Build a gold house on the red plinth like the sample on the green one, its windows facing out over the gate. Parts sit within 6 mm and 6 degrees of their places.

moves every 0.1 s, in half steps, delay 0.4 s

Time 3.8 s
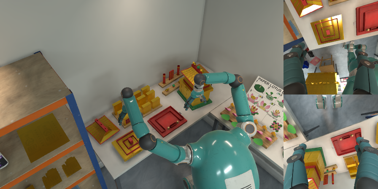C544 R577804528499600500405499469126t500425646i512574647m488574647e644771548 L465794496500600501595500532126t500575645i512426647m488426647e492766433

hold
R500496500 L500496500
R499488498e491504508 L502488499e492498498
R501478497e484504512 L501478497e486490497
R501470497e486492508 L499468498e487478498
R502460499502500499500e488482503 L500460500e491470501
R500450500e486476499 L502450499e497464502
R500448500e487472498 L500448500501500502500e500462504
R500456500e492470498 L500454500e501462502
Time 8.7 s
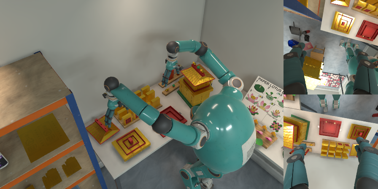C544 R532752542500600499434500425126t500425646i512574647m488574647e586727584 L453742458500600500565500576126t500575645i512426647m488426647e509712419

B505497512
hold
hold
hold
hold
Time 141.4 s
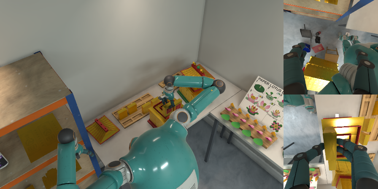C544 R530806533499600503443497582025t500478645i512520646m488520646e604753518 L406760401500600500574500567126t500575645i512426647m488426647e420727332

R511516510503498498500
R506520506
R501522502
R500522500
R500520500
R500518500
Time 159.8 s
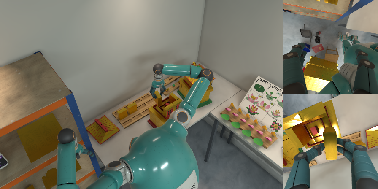C544 R513797549498600500407498464025t500478645i512520647m488520646e587742531 L406760401500600500574500567126t500575645i512426647m488426647e420727332

R503546498
R500530500
hold
hold
R502506492
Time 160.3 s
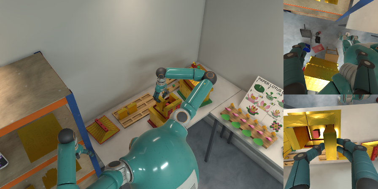C544 R518803544499600499418498442025t500478645i512520647m488520646e592745528 L406760401500600500574500567126t500575645i512426647m488426647e420727332

R502512485500502500500
R501516490
R501520497
R502522499
R502522499
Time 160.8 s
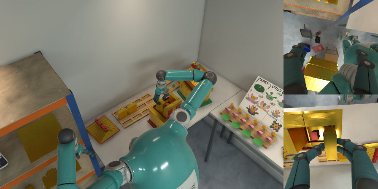C544 R518807543499600499418498442025t500478645i512520647m488520646e592745528 L406760401500600500574500567126t500575645i512426647m488426647e420727332

R503520501
R503516501
hold
R500504500502502499500
hold
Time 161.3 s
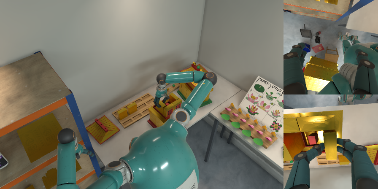C544 R518812542499600499418498443025t500478645i512520647m488520646e592746528 L406760401500600500574500567126t500575645i512426647m488426647e420727332

R500504500500500500500
hold
R500500500
hold
hold
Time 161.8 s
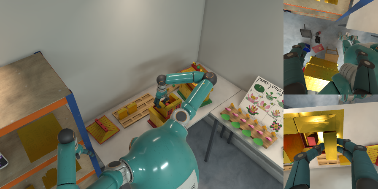C544 R518814542498600500418498443024t500479645i512520646m488520646e592746528 L406760401500600500574500567126t500575645i512426647m488426647e420727332

hold
R500500500
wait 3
Rt500507498i500493498m500495499
Rt500503499i500497499m500498500
Rt500499500i500501500m500501500
Rt500498500i500502500m500501500
Rt500497500i500503500m500503500
Rt500497500i500504500m500504500
Rt500497500
Ri500504500
Rt500498500m500502500
R500490500
R501472502m500502500
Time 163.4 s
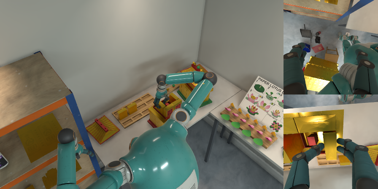C544 R518814542499600499418498443032t500475645i512524647m488524646e592746528 L406760401500600500574500567126t500575645i512426647m488426647e420727332

R498450504500504500500t500498500i500502500m500502500
R491432505500508500500
R480434510499514498500
R470456516499520498500
R462486523500526500500
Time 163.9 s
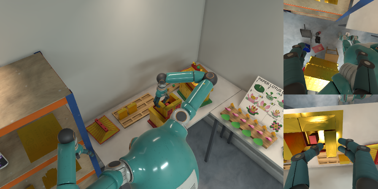C544 R518810542499600499417499444037t500472645i512527647m488527646e592746528 L406760401500600500574500567126t500575645i512426647m488426647e420727332

R458512527500532500500
R456530528500536500500
R454538528500536500500
R454542528502536499500
R454544528502536499500e449490524
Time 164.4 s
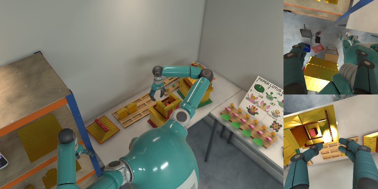C544 R511799546499600500408499460040t500471645i512529647m488528646e586742531 L406760401500600500574500567126t500575645i512426647m488426647e420727332

R455542529500536500500e448492522
R455540529501536502500e445496521
R454544528503536501500e443502522
R454542528502534499500
R454542528500534500500
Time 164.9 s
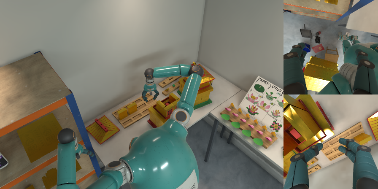C544 R498810554499600500400499493040t500471645i512529647m488528646e573739539 L406760401500600500574500567126t500575645i512426647m488426647e420727332

R455544529501536502500
R455544529501536502500
R454542528503534501500
R452540529503536501500
R452540529501536502500e440516508
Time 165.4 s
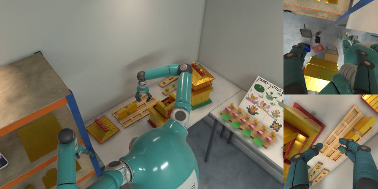C544 R485822561499600500404499528040t500471645i512529647m488528646e557740545 L406760401500600500574500567126t500575645i512426647m488426647e420727332

R454542528501534502500
R454540528503534501500
R455540527500534500500
R455540527501532502500
R464532522501528502500
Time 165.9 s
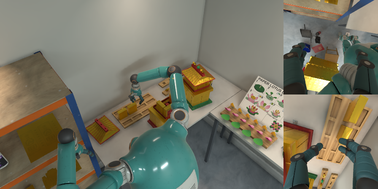C544 R472834569499600500419499559040t500471645i512529647m488528646e540745548 L406760401500600500574500567126t500575645i512426647m488426647e420727332

R474522515501520502500
R486512508503510501500
R495506503
R498500501500500500500
hold
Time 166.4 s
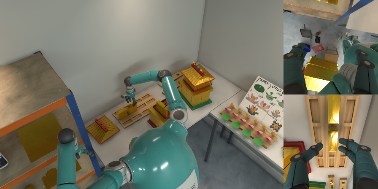C544 R460844575499600500440499580040t500471645i512529647m488528646e525754549 L406760401500600500574500567126t500575645i512426647m488426647e420727332

Ri500499500
R502508499t500502500i500498500m500499500
R501518502t500505499i500496499m500496499
R501528502t500501500i500499500m500499500
R500530500t500504499i500496499m500496499e490510499
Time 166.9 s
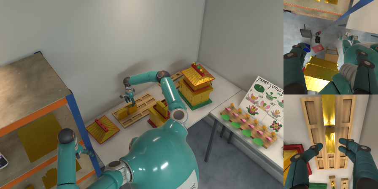C544 R459846576499600501442499581040t500471645i512529647m488528646e523755549 L406760401500600500574500567126t500575645i512426647m488426647e420727332

R500530500t500498501i500501501m500501501
R500524500t500499501i500500501
R500518500t500503501i500496501m500497501
Rm500495500
R500502500t500505500i500494500m500495500
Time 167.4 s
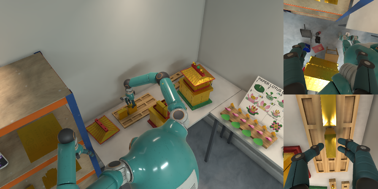C544 R459852576499600501442499581034t500474645i512525646m488525646e521758549 L406760401500600500574500567126t500575645i512426647m488426647e420727332

Rt500505500i500495500m500495500
Rt500503499i500497499m500498499
Rt500506498i500495498m500496499
R503488501t500509497i500493497m500494498
R503468501t500508497
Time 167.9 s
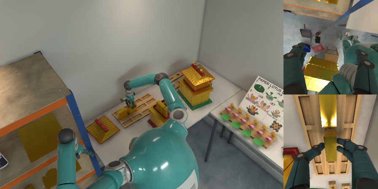C544 R459855576499600501442499581027t500477646i512521647m488522647e520760549 L406760401500600500574500567126t500575645i512426647m488426647e420727332

R509440499t500509497i500493498m500494498
R520418495
R538410494500502500500m500494498e552440497
R556416492e566440493
R574426491
R586436488
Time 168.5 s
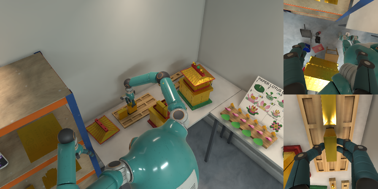C544 R460848576499600501442498581025t500479645i512520646m488521646e523756549 L406760401500600500574500567126t500575645i512426647m488426647e420727332

R592448487
R595450488
R595450488
R592450487497498499500
R593450489
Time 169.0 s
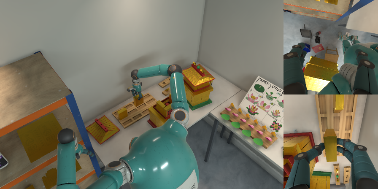C544 R477825574499600502442497582024t500479645i512520646m488521646e544742547 L406760401500600500574500567126t500575645i512426647m488426647e420727332

R593450489
R591452488
R588454487
R577470489
R560494492
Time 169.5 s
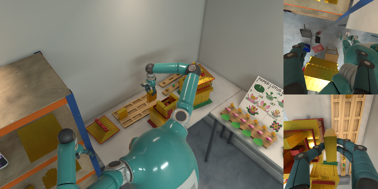C544 R503811572499600502442497581024t500479645i512520646m488521646e571739539 L406760401500600500574500567126t500575645i512426647m488426647e420727332

R539514495
R518530499
R507528500
hold
R500502500
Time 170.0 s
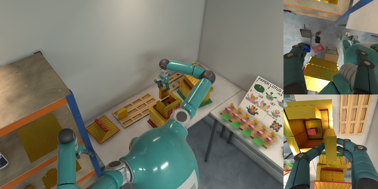C544 R526802569499600503442497581024t500479645i512520646m488521646e591744529 L406760401500600500574500567126t500575645i512426647m488426647e420727332

hold
hold
R499504494
R500508484501502497500
R502514485
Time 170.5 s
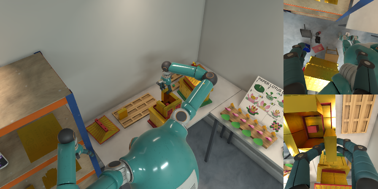C544 R528806569499600502442498581024t500479645i512520646m488521646e592746528 L406760401500600500574500567126t500575645i512426647m488426647e420727332

R502518492
R502522499
R504522502
R504520502
R503518501
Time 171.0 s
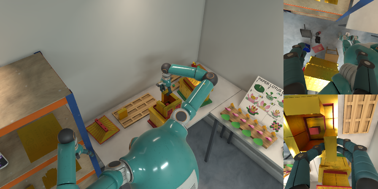C544 R529808566501600503443498582024t500479645i512520646m488521646e593746527 L406760401500600500574500567126t500575645i512426647m488426647e420727332

R501512502
hold
hold
R500500500
hold
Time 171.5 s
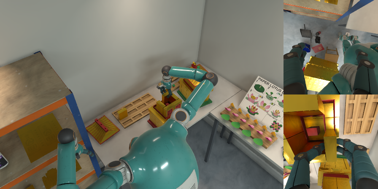C544 R529814566501600503443498582024t500479645i512520646m488520646e593746527 L406760401500600500574500567126t500575645i512426647m488426647e420727332

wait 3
Rt500505499i500496499m500497499
Rt500501500i500499500m500499500
Rt500499500i500501500m500501500
Rt500497500i500503500m500503500
Rt500496500i500504500m500504500
Rt500496500i500504500m500504500
Ri500504500
Rt500498500m500502500
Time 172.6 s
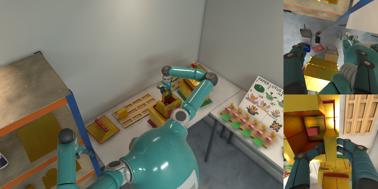C544 R529814566501600503443498582026t500478645i512521647m488521646e593746527 L406760401500600500574500567126t500575645i512426647m488426647e420727332

hold
hold
R500492500
R500472500
R496454500
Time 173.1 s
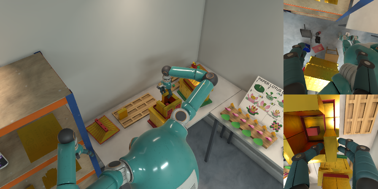C544 R529814566501600503443498582036t500473645i512527647m488526646e593746527 L406760401500600500574500567126t500575645i512426647m488426647e420727332

R486444499
R469454500
R449482500
R428512501t500498500i500502500m500502500
R412534501
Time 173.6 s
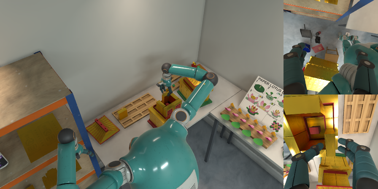C544 R528806566500600503443498582037t500472645i512527647m488526646e593746527 L406760401500600500574500567126t500575645i512426647m488426647e420727332

R405546501
R402548500e414484540
R402548500
R402546500
R403548502501500502500
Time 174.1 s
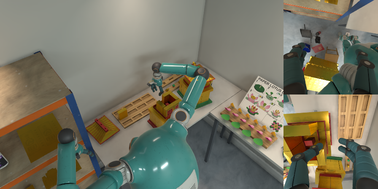C544 R510807566501600502443499582040t500471646i512528647m488528646e581742535 L406760401500600500574500567126t500575645i512426647m488426647e420727332

R402548503
R401548501
R402546500503500501500
R402546500e400524504
R402546500501500502500e398530498
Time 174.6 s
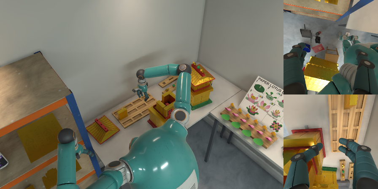C544 R483821566500600502443499582041t500470646i512529647m488528646e555741545 L406760401500600500574500567126t500575645i512426647m488426647e420727332

R407546500e407538493
R417548501e414542488
R434544502
R463542501
R485532502
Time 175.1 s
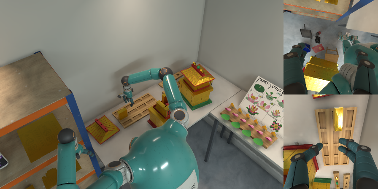C544 R455835565500600501443499582041t500470646i512529647m488528646e526748548 L406760401500600500574500567126t500575645i512426647m488426647e420727332

R497516502
R500504500501500502500
hold
hold
R500518500t500502500i500498500m500499500
